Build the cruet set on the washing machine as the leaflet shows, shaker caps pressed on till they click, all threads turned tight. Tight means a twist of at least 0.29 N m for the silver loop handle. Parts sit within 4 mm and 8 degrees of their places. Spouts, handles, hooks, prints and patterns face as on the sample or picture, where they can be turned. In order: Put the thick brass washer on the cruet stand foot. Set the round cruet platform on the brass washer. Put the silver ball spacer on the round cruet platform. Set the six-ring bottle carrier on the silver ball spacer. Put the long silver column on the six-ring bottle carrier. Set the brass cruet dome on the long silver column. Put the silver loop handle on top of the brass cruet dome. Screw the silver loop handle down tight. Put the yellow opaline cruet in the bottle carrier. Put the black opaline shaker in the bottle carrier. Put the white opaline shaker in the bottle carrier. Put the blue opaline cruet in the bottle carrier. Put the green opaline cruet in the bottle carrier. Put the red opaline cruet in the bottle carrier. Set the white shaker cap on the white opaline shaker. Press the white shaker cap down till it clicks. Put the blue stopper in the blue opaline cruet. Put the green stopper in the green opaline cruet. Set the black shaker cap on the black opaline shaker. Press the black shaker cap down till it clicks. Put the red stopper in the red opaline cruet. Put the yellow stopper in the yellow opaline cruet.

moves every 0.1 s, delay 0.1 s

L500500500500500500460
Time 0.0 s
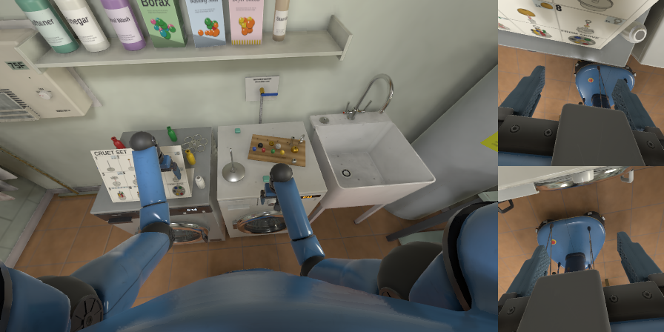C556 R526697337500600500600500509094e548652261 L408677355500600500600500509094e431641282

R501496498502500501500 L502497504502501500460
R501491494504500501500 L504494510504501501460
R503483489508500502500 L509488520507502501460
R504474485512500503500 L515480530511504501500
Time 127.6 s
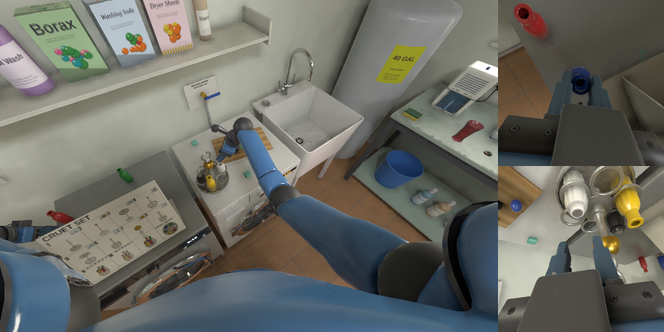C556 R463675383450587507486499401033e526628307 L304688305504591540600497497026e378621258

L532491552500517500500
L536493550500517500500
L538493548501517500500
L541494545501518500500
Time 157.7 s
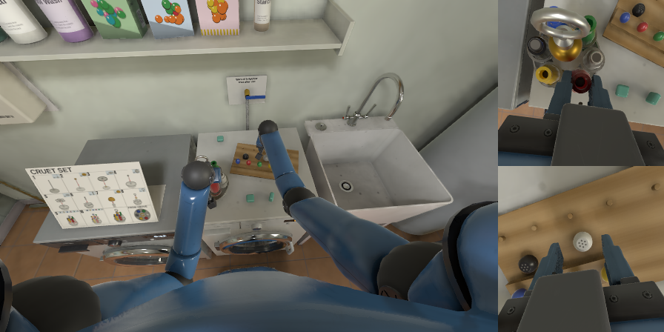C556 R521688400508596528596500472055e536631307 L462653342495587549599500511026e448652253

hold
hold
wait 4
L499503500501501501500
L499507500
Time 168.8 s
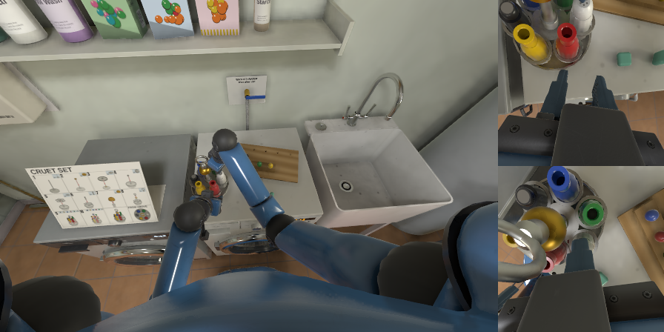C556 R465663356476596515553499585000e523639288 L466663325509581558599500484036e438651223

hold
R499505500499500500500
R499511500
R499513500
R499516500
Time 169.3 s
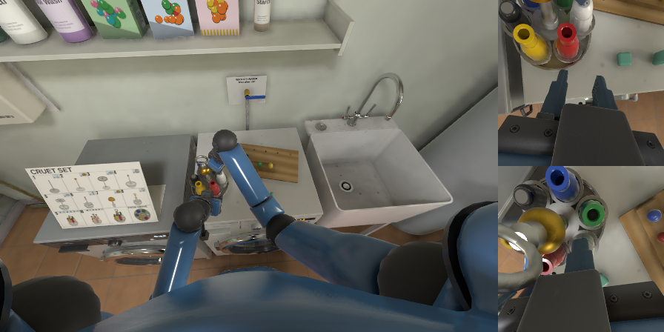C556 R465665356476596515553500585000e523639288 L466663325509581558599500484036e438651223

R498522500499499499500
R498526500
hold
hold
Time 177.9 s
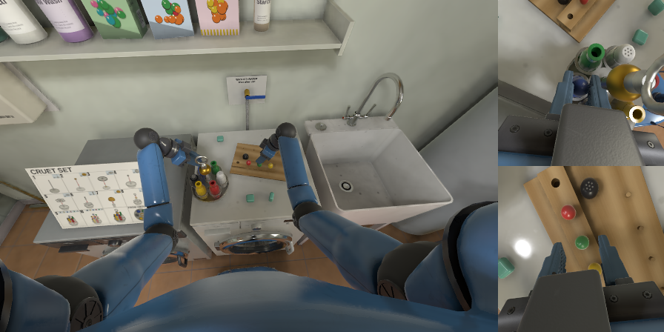C556 R511681386463592517541500591047e544639298 L447660366555581521536500407023e433642282

hold
hold
hold
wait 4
R499505500 L498495499
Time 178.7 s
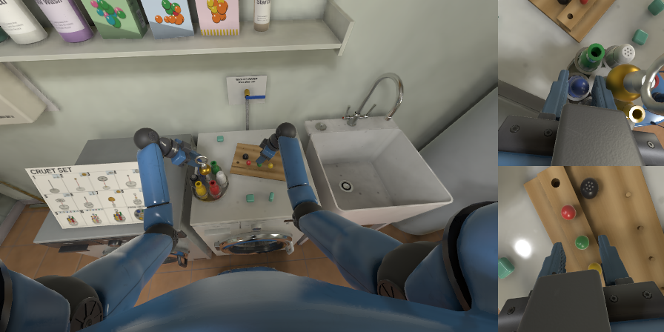C556 R511681386463592517541500591047e544639298 L447660366555581521536500407034e433642281

R499511500 L495489498501500500500
R498516500 L492481498502500501500
R497520500500500501500 L490474500503500501500
R497519500 L493467503508500501500
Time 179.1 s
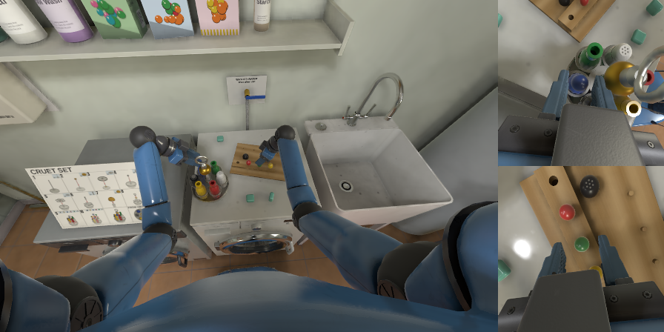C556 R511686386463592516541500591047e544639298 L445656365554581522536501407034e432642282

R498516500 L497465505512500500500
R499512500 L500468502513500500500
R499508500500500500460 L501473499512500500500
R500503500500501500460 L501481498509500500500
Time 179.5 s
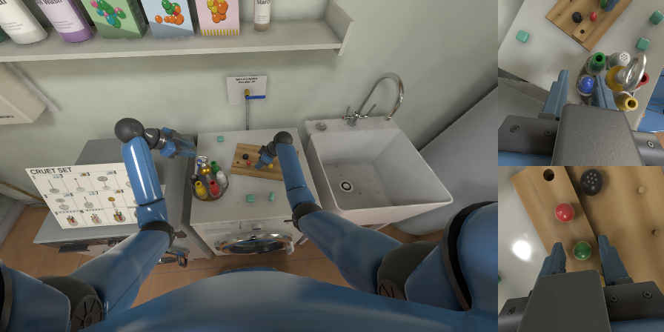C556 R510693386462591516541501591047e544639298 L443641366553577534536516408034e431641283

R500501500501501500460 L501488498505500500500
L501494499502500499500
R500500500500499500460
R500499500500499500472
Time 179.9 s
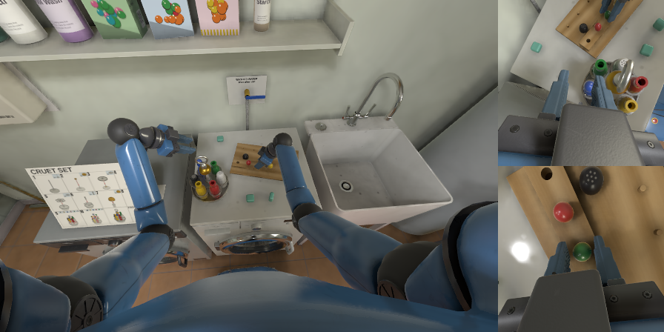C556 R509694387462591517541500591028e544639297 L443635366554574541536524410034e431642282

R500499500500500500500
hold
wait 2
R500498500
R500492500
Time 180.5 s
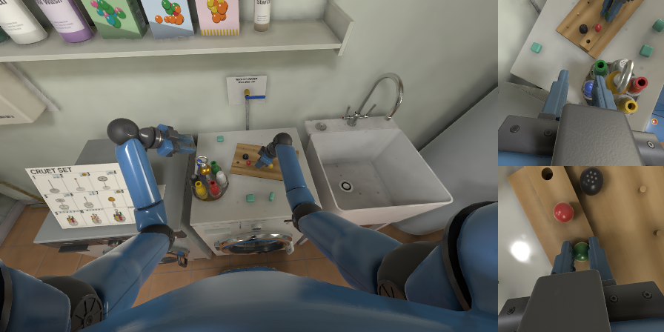C556 R509694387462591517541500591023e544639298 L443635366554573541536524410034e431642282

R498485499500499500500
R490478497500495500500
R480472493500490500500
R469466487500484500500
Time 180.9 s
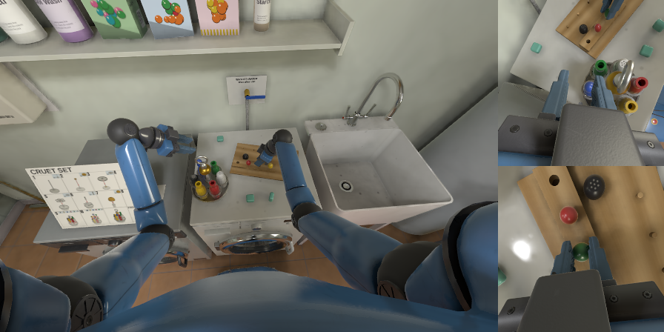C556 R508688386462591516538500593023e543639298 L443635366554573541536524410034e430642282

R461463482500479500500
R459461479500477500500
R460460476500476500500
R459461474500474500500
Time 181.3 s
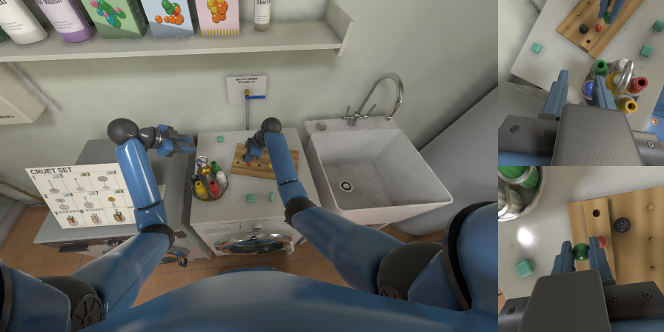C556 R492672379459591505510499600023e537636301 L443635366554573541536524410034e431642282

R457464475500472500500
R456470480500471500500
R456478485500472500500
R460487491499477500500
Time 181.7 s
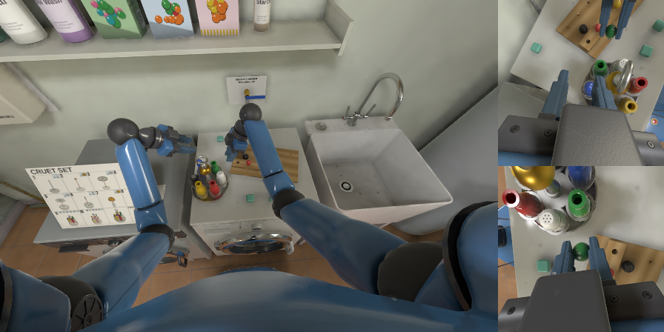C556 R474657368461591488468499595023e526629306 L443635366554573541536524410034e430642282

R467495495499482500500
R478502497499489500500
R489506498500494500500
R497505499
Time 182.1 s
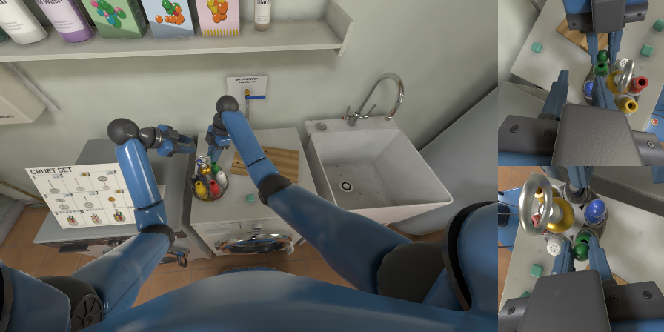C556 R459654365467591476443501582023e517619311 L443635366554573541536524410034e431642282

hold
hold
hold
R500503500
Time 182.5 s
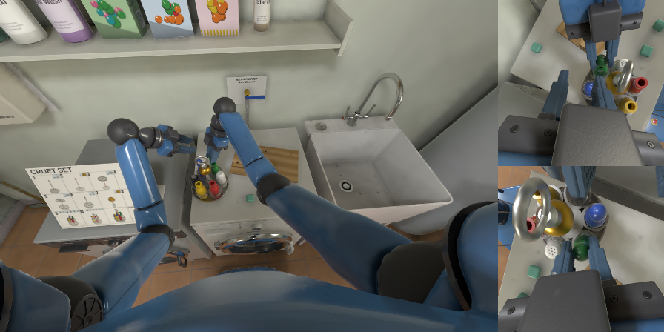C556 R458656365467591476441500581023e516619311 L443635366554573541536524410034e430642282

R501507500
R501508500500500501500
R501508500
R500507500
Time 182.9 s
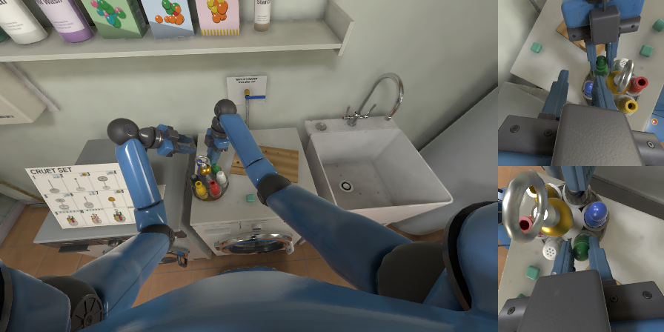C556 R458658365467591476441500581023e517620311 L443635366554573541536524410034e431642282

R500506500500500500511
R500504500
hold
hold
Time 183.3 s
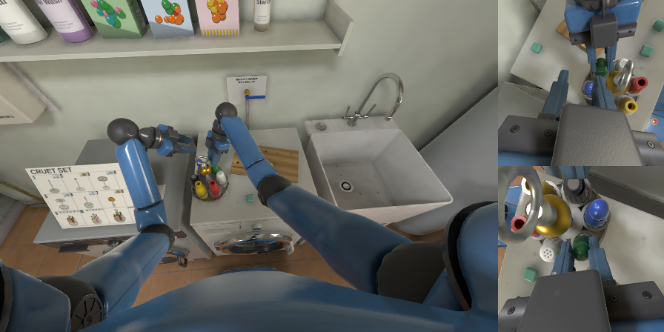C556 R458661365466591476441500581023e517620311 L443635366554573541536524410034e431642282

hold
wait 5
R500499499
hold
R500500499
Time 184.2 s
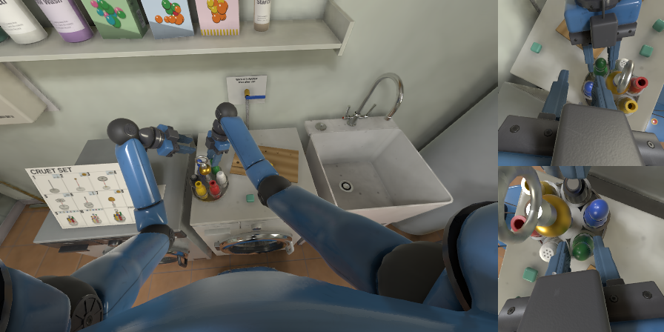C556 R458661365466591476441500581034e517620311 L443635366554573541536524410034e431642282

hold
hold
R502493501
R504487502
R509486505500502500500
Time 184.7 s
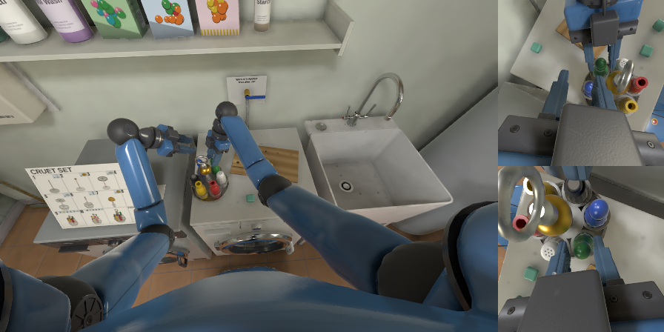C556 R459659365466591476441500581034e517620311 L443635366554573541536524410034e431642282

R515490506501505501500 L500500500500500500521
R524500507503511502500 L503502506498497500500
R533511508504517503500 L507504513495493499500
R542520507505520504500 L514508522491487498500
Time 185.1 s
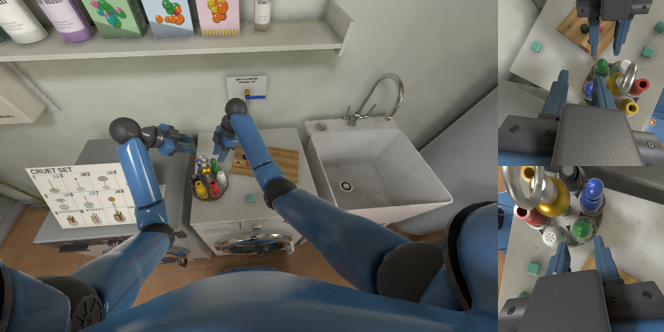C556 R467657369462591483452496588034e522623310 L444636368553574541539522411041e431641282

R547525504505522505500 L521512531488481498500
R547527499505523505500 L528514538486476499500
R545527495506522505500 L533516540486472499500
R541526492506520504500 L538518539488471499500
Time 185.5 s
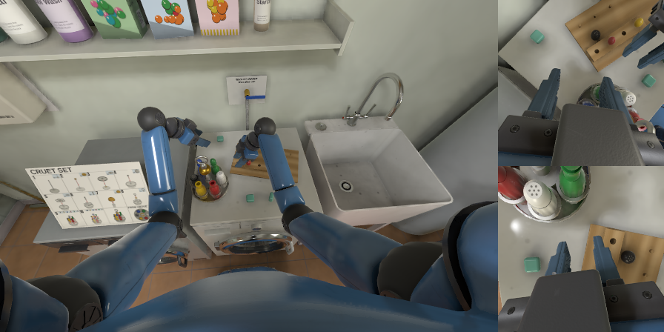C556 R487668369453588505484486598034e536639296 L454642382542581541565504424055e436638290

R536524490504517504500 L541520537490471500500
R530520490504514503500 L542525532492473501500
R524515491503511502500 L541532527495475501500
R516510493502508502500 L538540520498479501500
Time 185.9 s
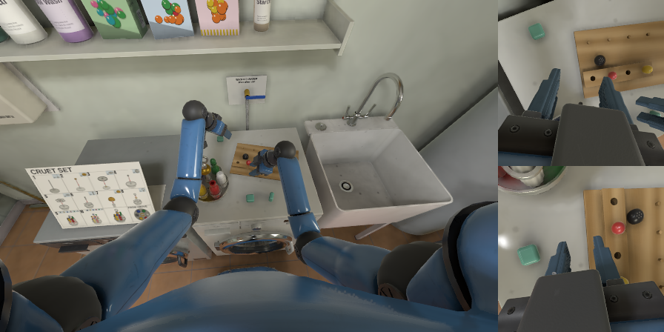C556 R502678366452585523510479597034e545648278 L472652398524587543590495457055e448632298

R510506496501505501500 L535546514500484502500
R505503498501502500500 L530549507502488502500
R501501499 L525549501502492502500
R499500499500500500500 L519543497502495502500
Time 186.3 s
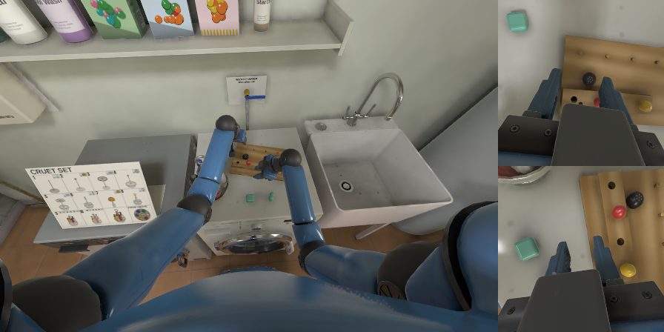C556 R506680364452583528516478596034e547650271 L486673403512588547598498479055e458630299

R499499500 L515533496502496502500
L511523496
L507514497501499500500
L504507498
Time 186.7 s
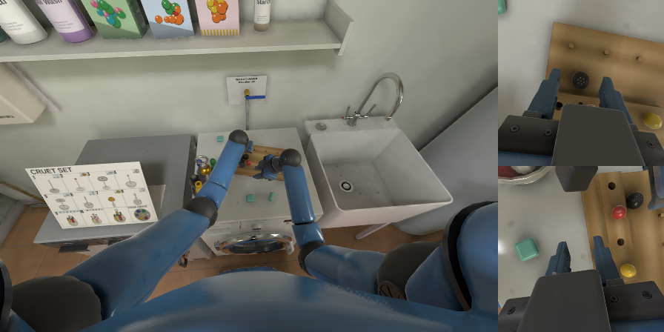C556 R506680364452583527516478596034e547650271 L492686402508587549599501484055e463630298

hold
hold
hold
L500506501
L500514503
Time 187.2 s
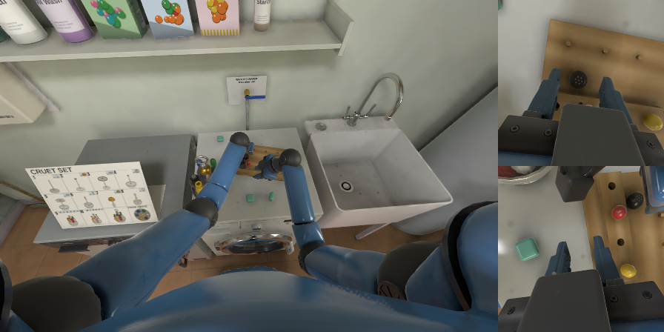C556 R506680364452583527516478596034e547650271 L493687402508587549599500484055e463630297

L500519504
L500521504
L500517503
L500511502501500500460
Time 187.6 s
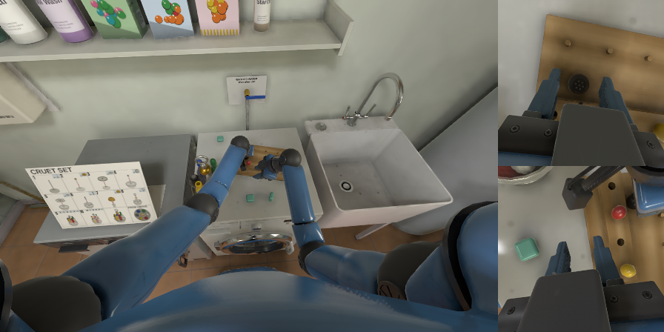C556 R506680364452583527516478596034e547650271 L493695403508587549599500484055e464627300

L500505501501500500460
L500501499500500500460
hold
hold
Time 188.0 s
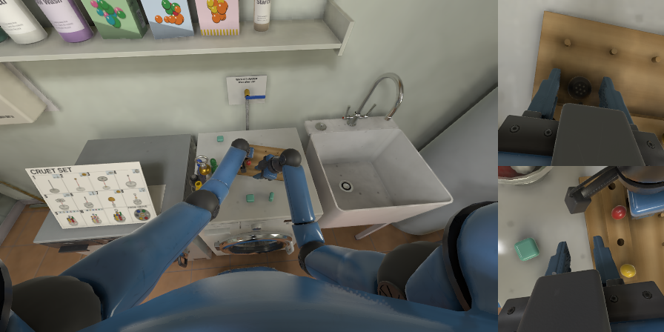C556 R506680364452583527516478596034e547650271 L493698404508586550599500484054e464626301

L500500500500500500461
hold
hold
L500499500
L500492500
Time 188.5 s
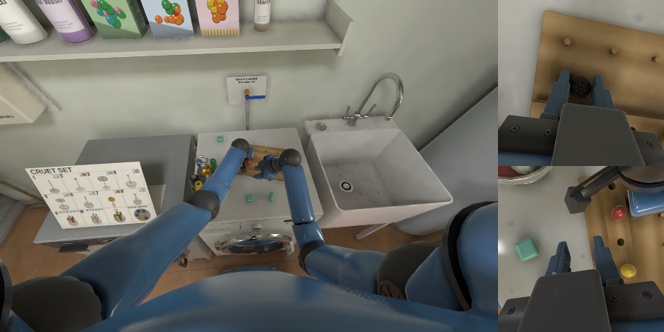C556 R506680364452583527516478596034e547650272 L493698404508587550599500484031e464626301

L499484501
L496474503500500498500
L493465506501501497500
L488456506501503496500
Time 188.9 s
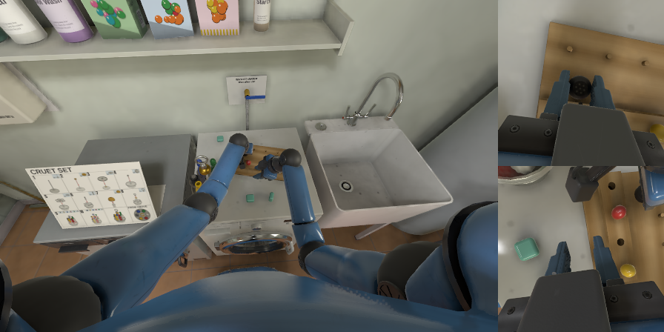C556 R506680364452583527516478596034e547650271 L492689405509586550599499484031e463627300

L483449506501505496500
L476446502501507496500
L471448497502510497500
L468451491503512499500
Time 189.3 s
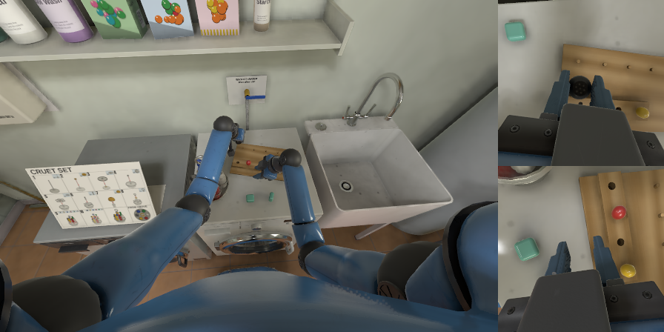C556 R506680364452583527516478596034e547650271 L483667406519584550597494475031e457630299

L465454487503513500500
L461462480503514502500
L456474475502515504500
L453491471500514506500
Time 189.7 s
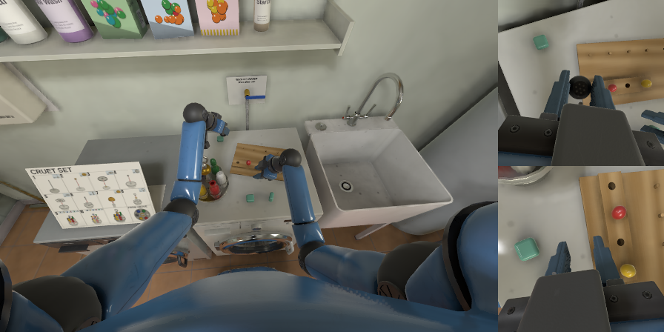C556 R506680364452583527516478596034e547650271 L467649399528582550590497456031e448632297

L451507468498511507500
L451516466497510507500
L453520464497509507500
L458521460497510506500
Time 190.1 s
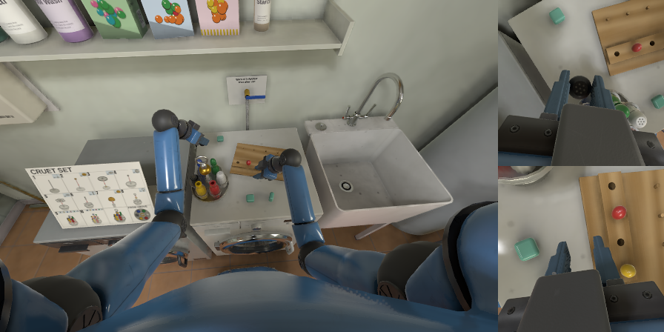C556 R506680364452583527516478596034e547650271 L446651384528586543580504441031e439638290

L464520456496511504500
L482517453497512501500
L500515453498513498500
L512512460499513496500
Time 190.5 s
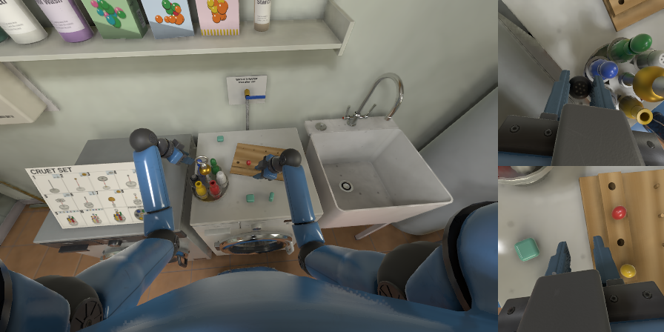C556 R506680364452583527516478596034e548650271 L435659365531588535569505428031e435644278

L518509469499511495500
L514509482499506496500
L506510492
R500500500 L502507498500501499500
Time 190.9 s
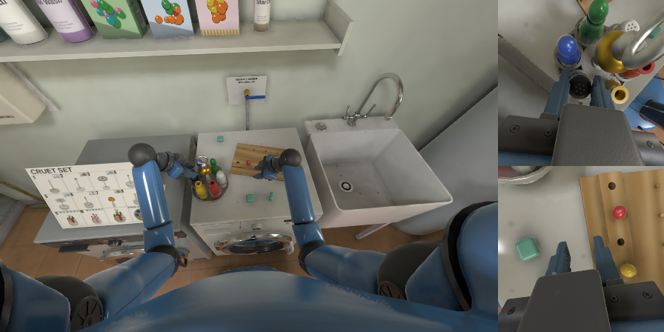C556 R506680364452583527516478596034e547650272 L440663354540587530559500419031e436648268

hold
L499500500
hold
L500500499
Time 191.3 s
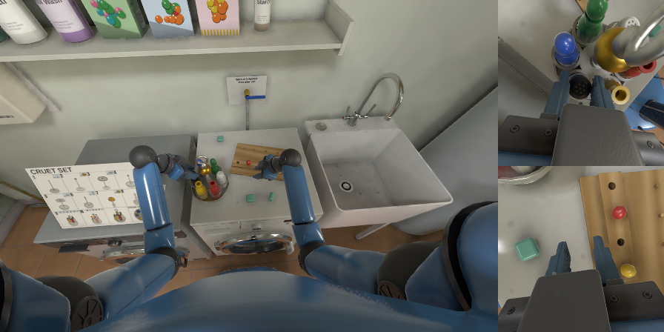C556 R506680364452583527516478596034e548650271 L441664353541586530559500419031e436649267

L501503500499500501500
L501507500499500502500
L501508500
L501507500500500500511
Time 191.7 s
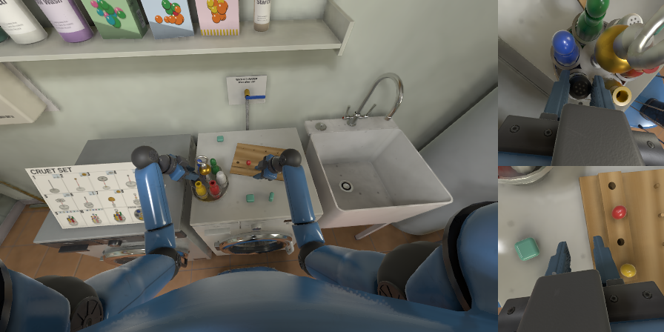C556 R506680364452583527516478596034e547650271 L441667353539587529559500419031e437649267

L500504499
hold
L500500500
hold
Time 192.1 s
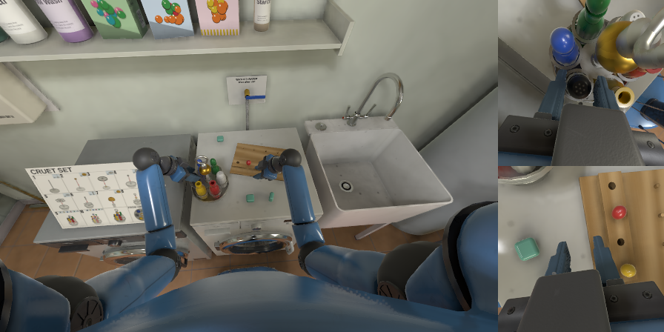C556 R506680364452583527516478596034e547650271 L441668353540587529559500419042e437649266

hold
L500499500
L500493500
L501487500
L501486500
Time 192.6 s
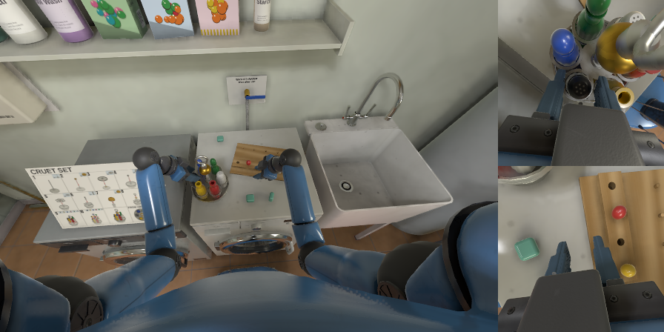C556 R506680364452583527516478596034e547650271 L441667353540587529559500419042e437649266

L501488501
L501493500
hold
hold
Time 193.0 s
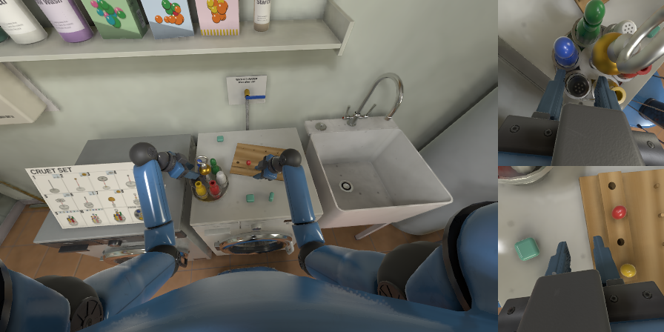C556 R506680364452583527516478596034e547650271 L441662354539587529559500419042e436648268

L500500500500500500460
L500500500500500500460
L500500500500500500460
hold
L500499500500500500472
hold
